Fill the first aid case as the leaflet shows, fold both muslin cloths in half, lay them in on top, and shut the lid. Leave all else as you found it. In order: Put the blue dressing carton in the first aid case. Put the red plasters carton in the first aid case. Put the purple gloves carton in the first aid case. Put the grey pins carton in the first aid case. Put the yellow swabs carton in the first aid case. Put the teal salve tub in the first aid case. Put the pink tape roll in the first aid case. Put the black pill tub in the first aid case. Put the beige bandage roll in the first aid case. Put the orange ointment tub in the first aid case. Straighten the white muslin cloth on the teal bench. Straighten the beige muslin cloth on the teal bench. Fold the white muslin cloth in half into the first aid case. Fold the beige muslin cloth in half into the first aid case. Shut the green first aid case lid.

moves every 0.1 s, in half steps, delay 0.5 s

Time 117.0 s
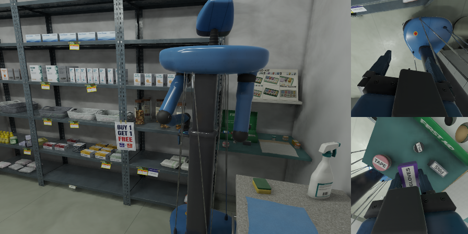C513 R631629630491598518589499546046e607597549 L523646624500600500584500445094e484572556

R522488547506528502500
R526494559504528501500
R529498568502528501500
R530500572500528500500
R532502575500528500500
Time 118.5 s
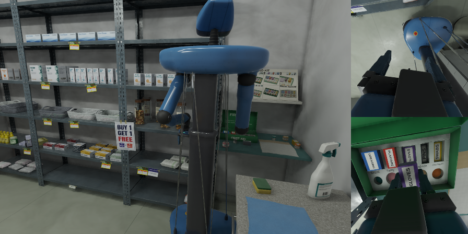C513 R652626678507596526597499476046e623597591 L523646624500600500584500445094e484572556

R499518502493500502500
R500520500493500502500
R500518500
R500512500498500501500
R500506500
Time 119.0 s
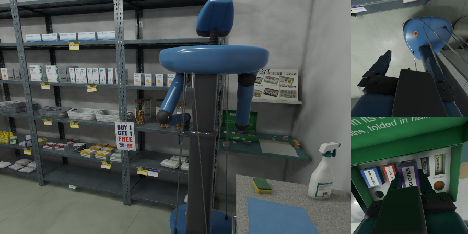C513 R655631687507597522596499472046e626594601 L523646624500600500584500445094e484572556

R500502500
hold
hold
R500500500
R498504499
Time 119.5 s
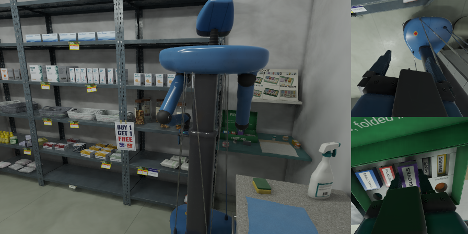C513 R655636688505598517596499472046e627593604 L523646624500600500584500445094e484572556

R498506499
R498508499
R500508500
R500510500
R500510500
R500512500
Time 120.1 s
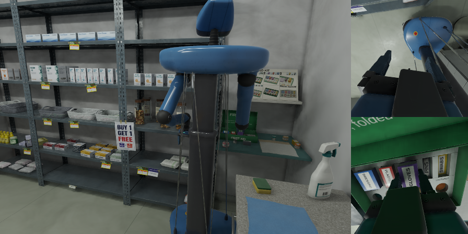C513 R655637688505598516596500472046e627593604 L523646624500600500584500445094e484572556

R500510500
R501510498500498500500
R501510498
R500506500
R500502500
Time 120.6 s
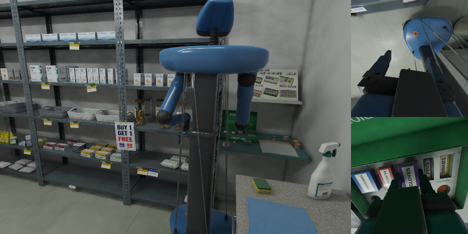C513 R655639688505598516596500472046e627593603 L523646624500600500584500445094e484572556

hold
hold
R500500500500500500506
R500502500
hold
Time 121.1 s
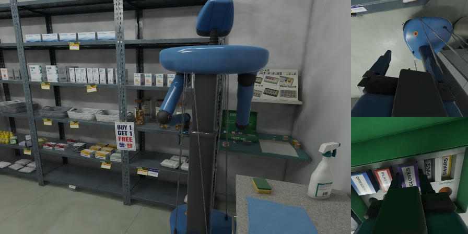C513 R655642688505599516596500473046e627593603 L523646624500600500584500445094e484572556

hold
R500500500
R500496500
R500488500
R500480500
R500474500
R498474499
R500484500
R500494500
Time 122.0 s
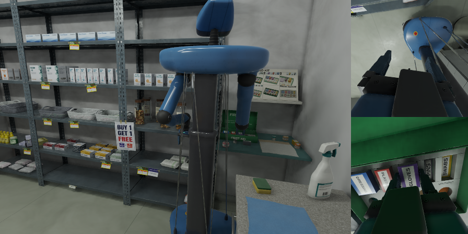C513 R655642688505599517596500473052e627593603 L523646624500600500584500445094e484572556

hold
hold
R498494491501506498500
R497488481502510499497
R496482470504514499500
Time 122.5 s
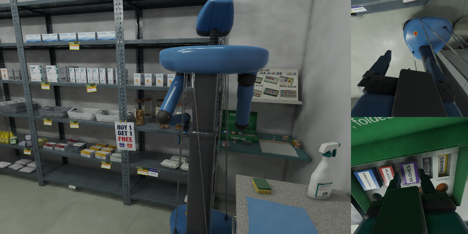C513 R655636688505598517596500473052e627593603 L523646624500600500584500445094e484572556

R496476462504520499500
R495476457505526497500
R496480455505528497500
R496488460502528499500
R499494465502530499500
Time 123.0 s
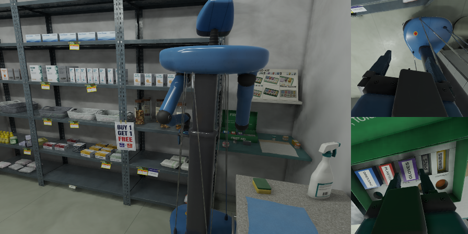C513 R655634685507598518595499468052e626594601 L523646624500600500584500445094e484572556

R499498466502530499500
R499498466501530498500
R499496466501530498500
R499498465501530498500
R499498465501530498500
